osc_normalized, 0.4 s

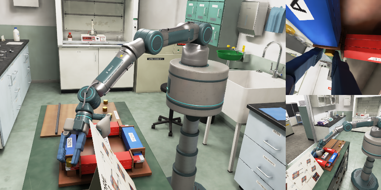R 467 779 966, 0 76 -65, -100 0 0, 31. Base. Camera 172 1477 1492, 9 -93 -35, -99 -12 6

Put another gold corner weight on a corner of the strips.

[-0.010, -0.039, 0.100, -0.006, 0.004, 0.014, 0.32, 0.000, 0.000, 0.000]
